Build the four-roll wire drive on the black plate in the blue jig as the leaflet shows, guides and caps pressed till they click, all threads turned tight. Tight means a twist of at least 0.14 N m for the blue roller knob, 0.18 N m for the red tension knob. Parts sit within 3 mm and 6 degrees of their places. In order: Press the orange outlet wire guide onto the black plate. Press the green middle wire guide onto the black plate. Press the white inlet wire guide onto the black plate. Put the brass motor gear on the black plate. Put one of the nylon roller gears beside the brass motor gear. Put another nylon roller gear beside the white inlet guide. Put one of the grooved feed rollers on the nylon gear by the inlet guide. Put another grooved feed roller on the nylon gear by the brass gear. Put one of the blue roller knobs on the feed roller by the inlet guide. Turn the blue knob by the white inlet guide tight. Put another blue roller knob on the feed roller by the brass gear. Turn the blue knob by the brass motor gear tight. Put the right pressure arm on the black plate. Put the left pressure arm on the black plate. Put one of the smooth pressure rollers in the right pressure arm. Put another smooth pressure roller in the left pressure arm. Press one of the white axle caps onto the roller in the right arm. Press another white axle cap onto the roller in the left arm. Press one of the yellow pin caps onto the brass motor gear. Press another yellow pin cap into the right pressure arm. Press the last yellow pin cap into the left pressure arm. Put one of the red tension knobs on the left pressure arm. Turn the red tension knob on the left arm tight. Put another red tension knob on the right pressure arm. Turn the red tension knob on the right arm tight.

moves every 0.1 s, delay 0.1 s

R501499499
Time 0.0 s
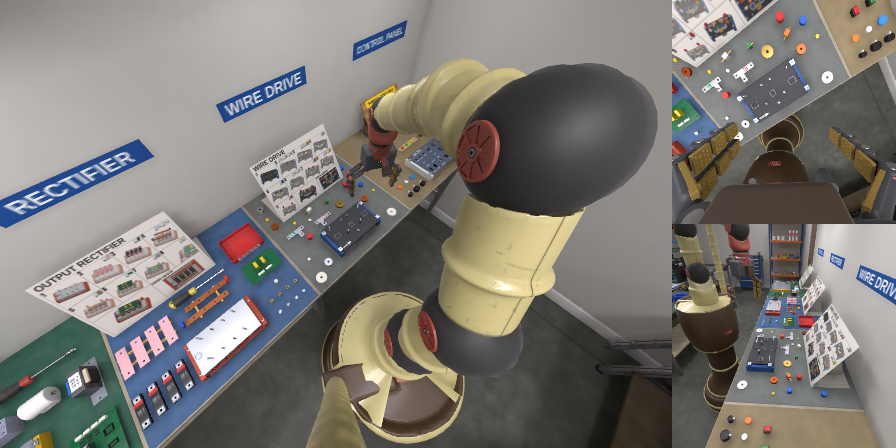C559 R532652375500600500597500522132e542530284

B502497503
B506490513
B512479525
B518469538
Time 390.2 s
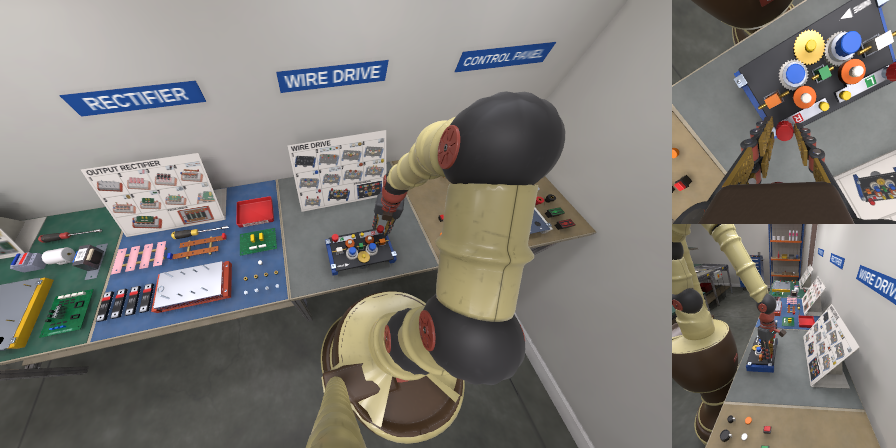C559 R547696361500600500403500524034e545542299

hold
hold
hold
hold
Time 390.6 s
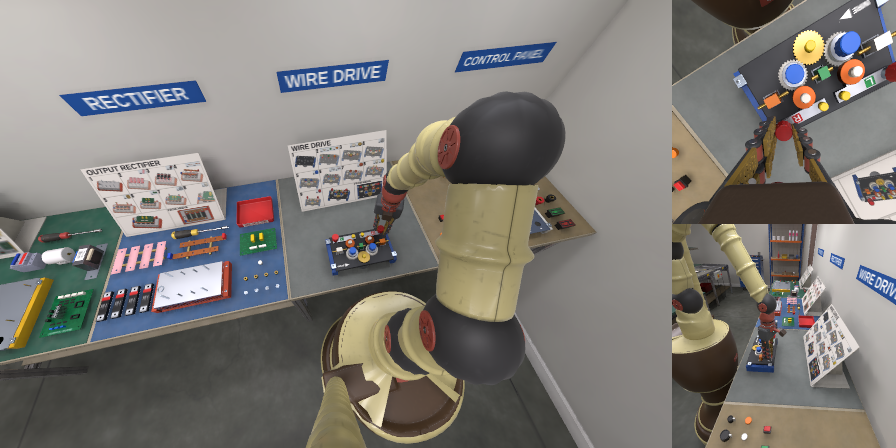C559 R547696361500600500403500524025e546542298

R501499499500501500500
R501499499500510500500
R501499499500523500500
R501499499500537500500
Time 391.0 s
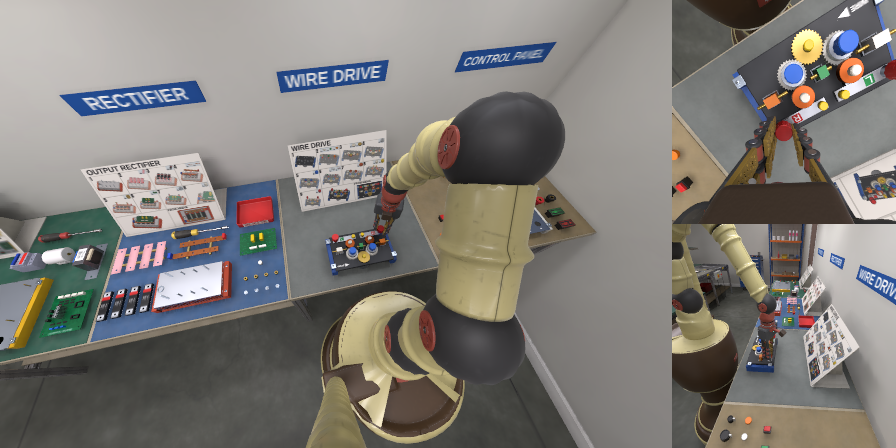C559 R547696361500600500404500529025e546542299

R501499499500547500500
R501499499500552500500
R502499498500553500500
R502499498500553500500
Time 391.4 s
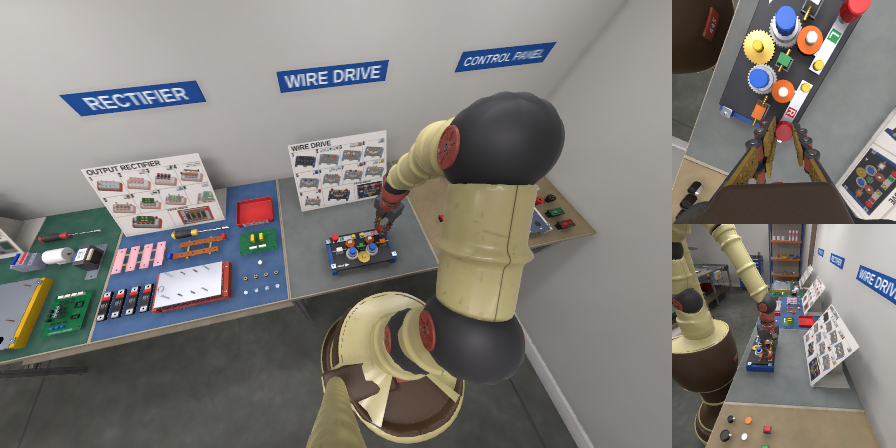C559 R547696361500600500440500580025e546542299

R502499498500553500500
R501499498500553500500
R501499498500553500500
R501499498500553501500
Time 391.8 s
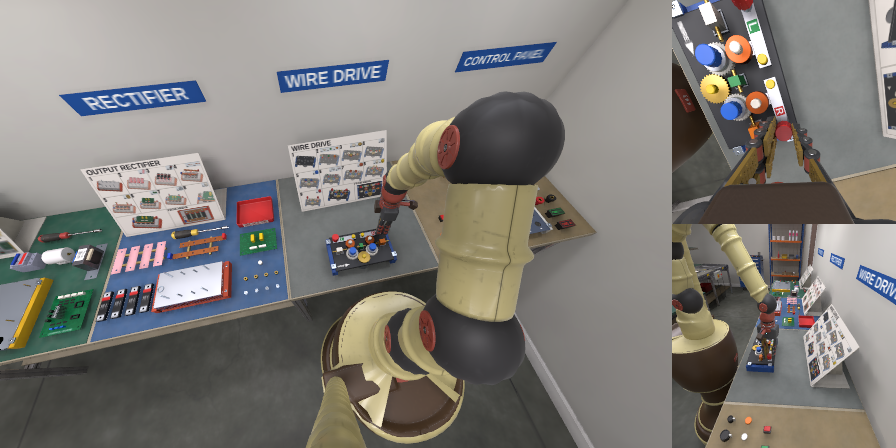C559 R547696361500600500513500599025e546542298

R501499498500553501500
R501499498500553500500
R501499498500553500500
R501499498500553500500
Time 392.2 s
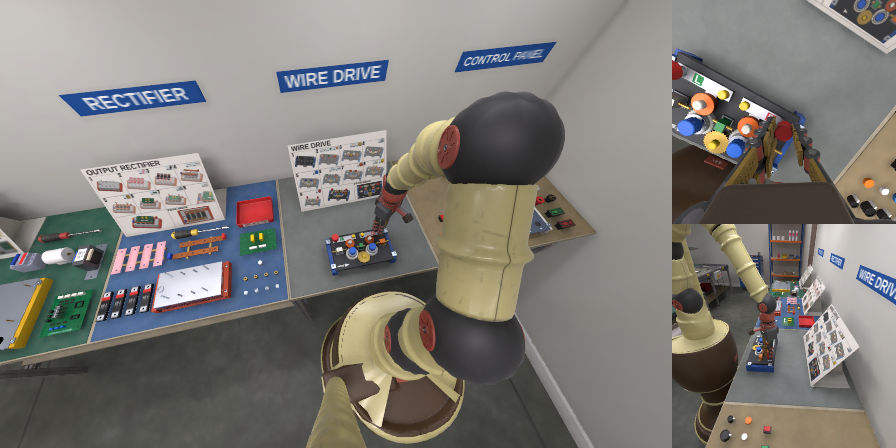C559 R547696361500600500578500562025e545542298

R501499498500553500500
R501499498500553500500
R501499498500553500500
R501499498500553500500
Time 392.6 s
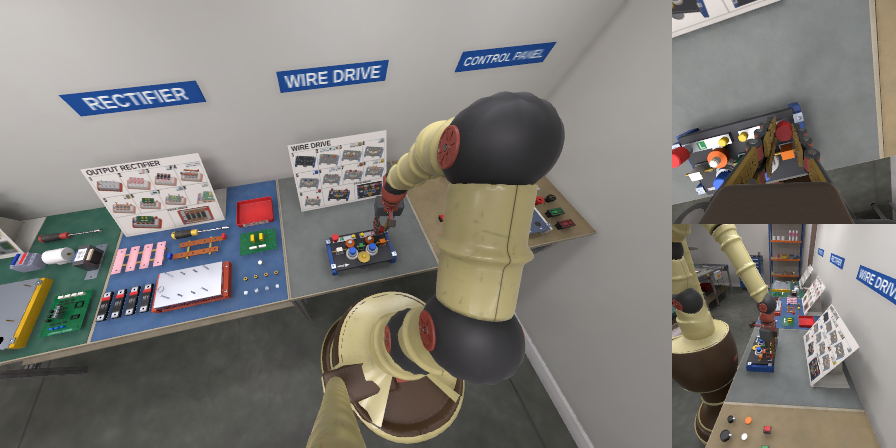C559 R547696361500600500599500490025e545542298

R501499498500553500500
R501499498500553500500
R501499498500553501500
R501499498500553501500
